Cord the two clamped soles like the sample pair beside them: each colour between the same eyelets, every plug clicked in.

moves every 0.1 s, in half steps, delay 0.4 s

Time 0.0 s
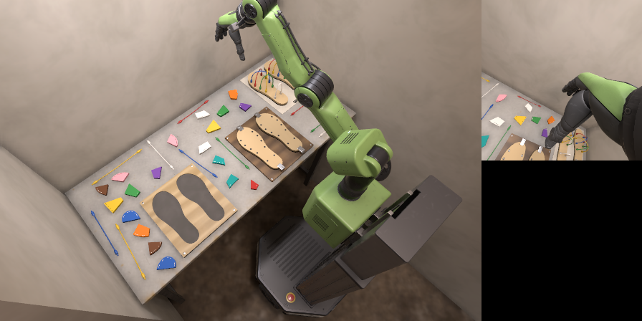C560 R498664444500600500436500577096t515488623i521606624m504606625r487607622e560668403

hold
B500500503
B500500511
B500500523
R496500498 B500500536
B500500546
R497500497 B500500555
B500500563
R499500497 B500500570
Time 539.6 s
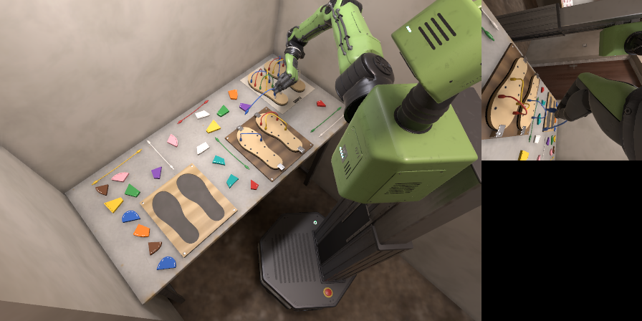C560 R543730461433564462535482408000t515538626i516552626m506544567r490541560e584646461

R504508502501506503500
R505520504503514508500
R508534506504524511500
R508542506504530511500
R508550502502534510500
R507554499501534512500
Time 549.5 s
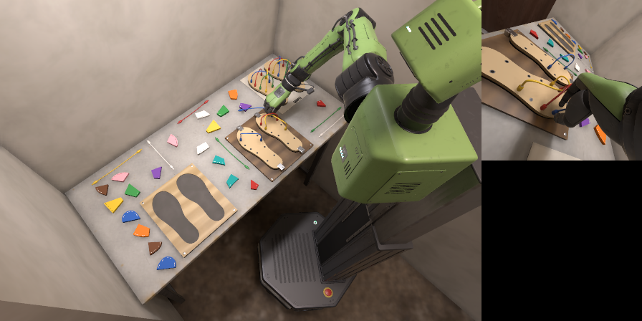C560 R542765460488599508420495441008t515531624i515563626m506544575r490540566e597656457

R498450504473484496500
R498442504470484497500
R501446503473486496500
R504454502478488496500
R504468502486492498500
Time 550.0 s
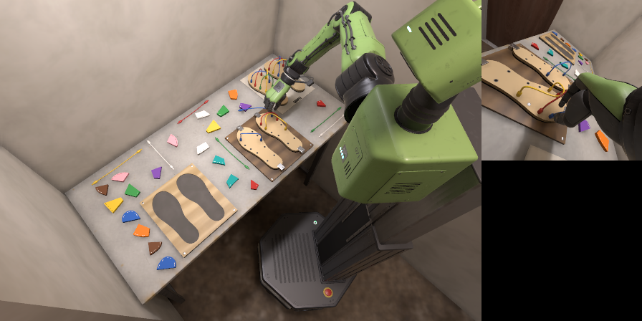C560 R542757460491599492425488435007t515531624i515563626m506544575r490540566e591651460

R502480501492496498500
R500490500
R500496500498500499500
hold
hold
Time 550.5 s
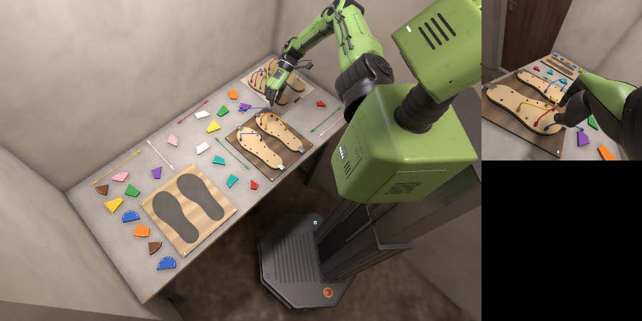C560 R543747460495597475431478431007t515531624i515563626m506544575r490540566e586648461

R481502498500508500500t500499500i500501499
R461502498499518497500
R442504497499526497500
R430504499500532496500
R426504499500536496500
R428504498499538497500
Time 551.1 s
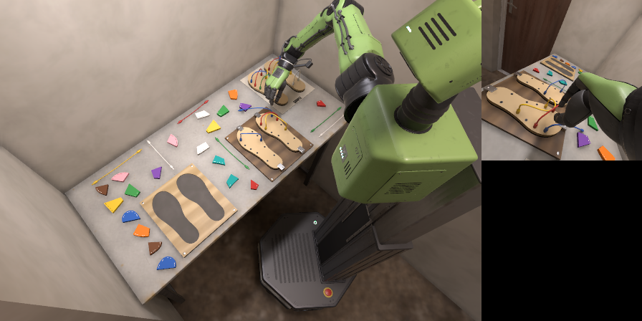C560 R540747460494596474428478434008t515531624i516563625m506544575r490540566e586648461

R433504498497538497500
R437502497498538495500
R444502498500536496500
R448502498499536497500
R453502498499536497500
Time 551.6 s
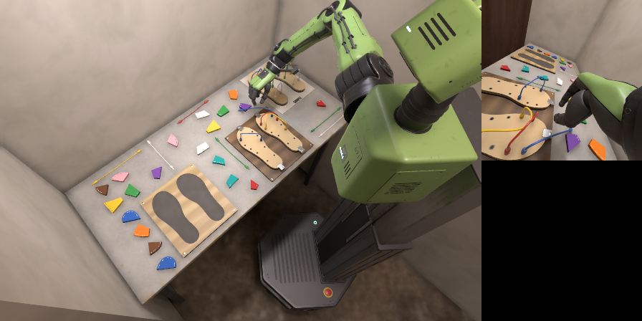C560 R522748460491596475411481459009t515530624i516563625m506544575r490540566e585651460

R459500499500536496500
R465500499500536496500
R471500500500536496500
R478500499499530497500
R486500498499524497500
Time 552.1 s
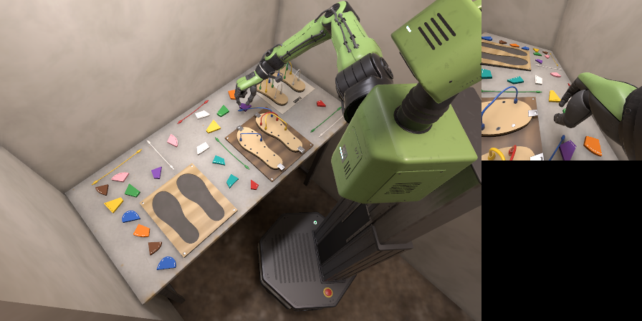C560 R508748459487597477402485492009t515530624i516563625m506544575r490540566e584653460

R492500498501516498500
R496500500500510500500
R498500499
hold
hold
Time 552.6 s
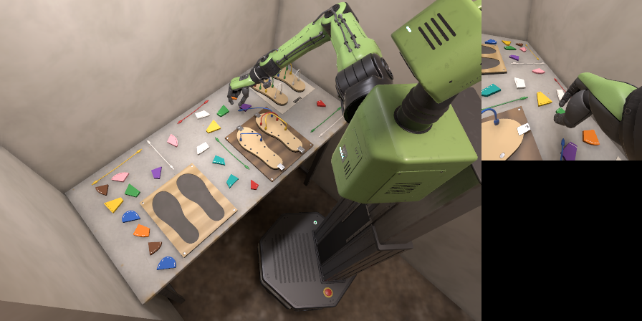C560 R502748459485597481403489519009t515530624i516563625m506544575r490540566e584653460

hold
R500490500e499488502
R500474500e499472502
R501458498e495456502
R503446499e492444503
R503442499e487438505
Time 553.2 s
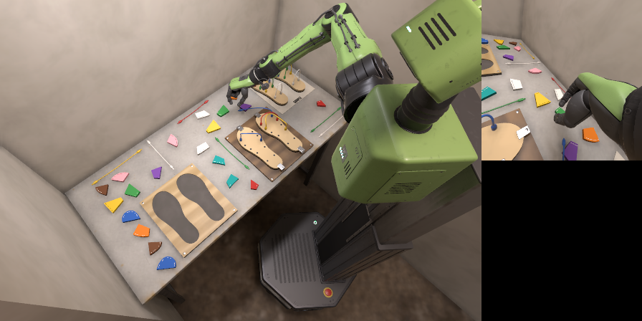C560 R501747459484597481403488522009t515530624i516563625m506544575r490540566e584653460

R503446499e492446503
R503452499e500454500
R504460500e508466497
R504476500e511480496
hold
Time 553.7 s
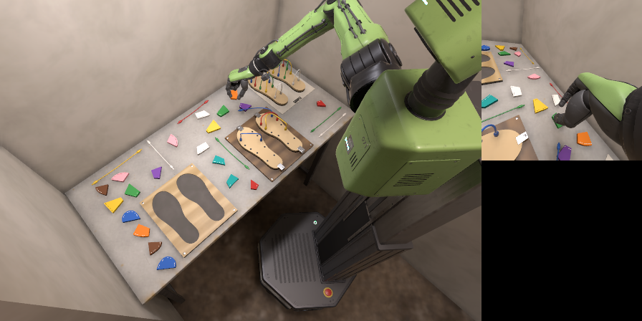C560 R501735459485597480403490522009t515530624i516563625m506544575r490540566e583639460

hold
hold
R498500499
hold
R504504500500506500500
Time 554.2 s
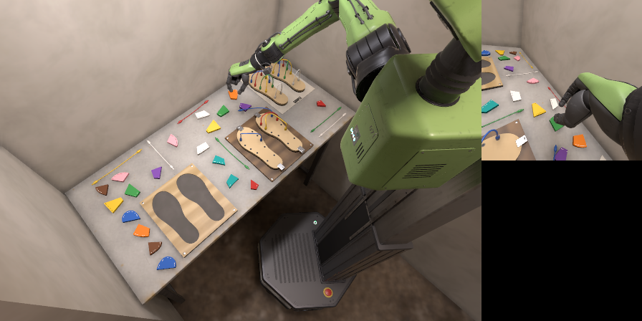C560 R502729459484597481403488522009t515530624i516563625m506544575r490540566e584635460

R507514503500514500500
R512524508502522501500
R516534512502530501500
R518538513500534500500
R517540510500536500500
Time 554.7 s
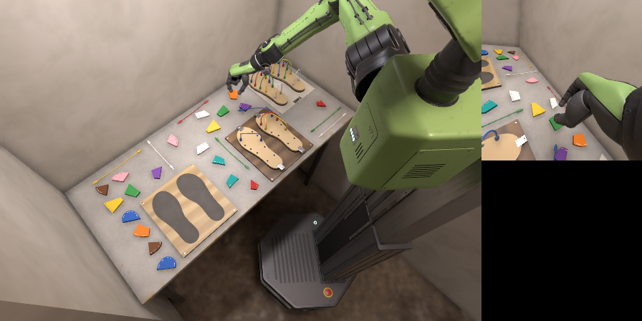C560 R502731460483597482404488527009t515530624i516563625m506544575r490540566e586637459

R515538509501536498500
R512538508501536498500
R510536507499536497500
R510536507499536497500
R508534506498536495500
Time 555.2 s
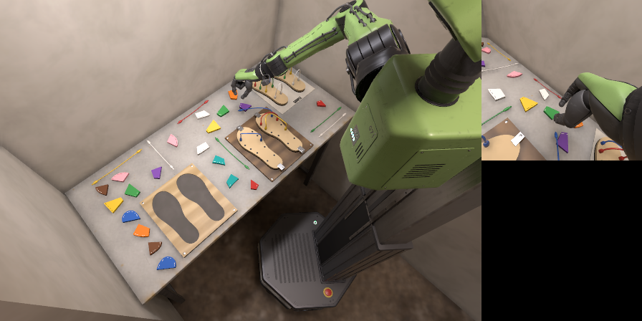C560 R507741463479597488417488554009t515530624i516563625m506544575r490540566e594650453

R506534507498536495500
R503530508498536495500
R501528507498536495500
R499526506498534495500
R498526508496534494500
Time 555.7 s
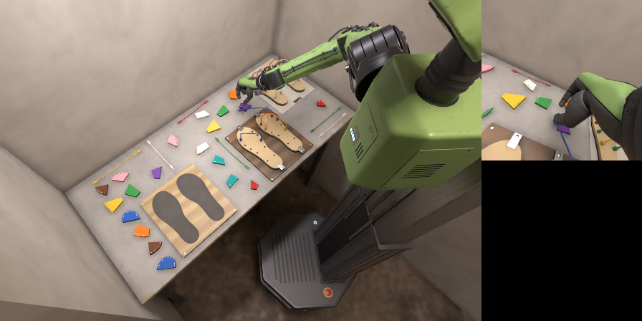C560 R509750465479598494439492579009t515530624i516563625m506544575r490540566e596664444

R498522508496536494500
R498520508495536496500
R498518510495534496500
R498518510496536494500
R498516508496536494500
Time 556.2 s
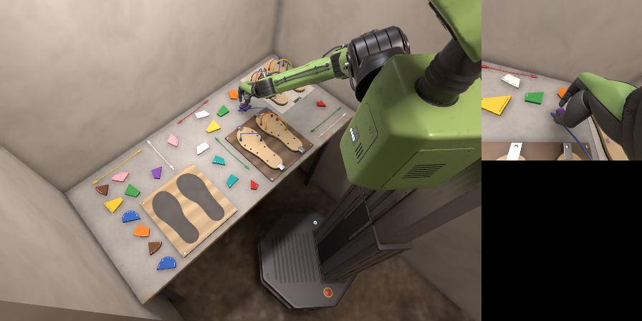C560 R509758467482598497467497594009t515530624i516563625m506544575r490540566e590675436

R498514508496536494500
R501512507496534494500
R502510505498534495500
R503508503498532495500
R502506501498526495500
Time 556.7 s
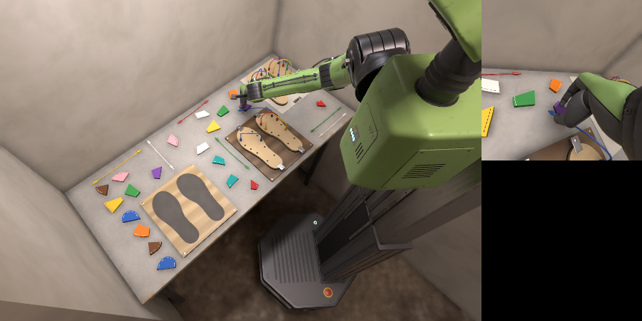C560 R509763470486599499500501600009t515530624i516563625m506544575r490540566e581681430

R501504498499518497500
R500502500499512497500
hold
R500498500500502500500
hold
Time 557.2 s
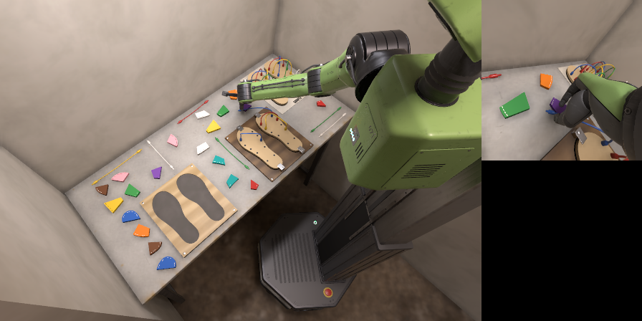C560 R509765470490600500525503597009t515530624i516563625m506544575r490540566e572684426

R502500501
Rt500501500i499501500
R503506503t500503500i500499500
R506518507499500502500t501507498i501495499m500500498r500500498
R506526507498500504500t500502500i500499500m500500499r500501500
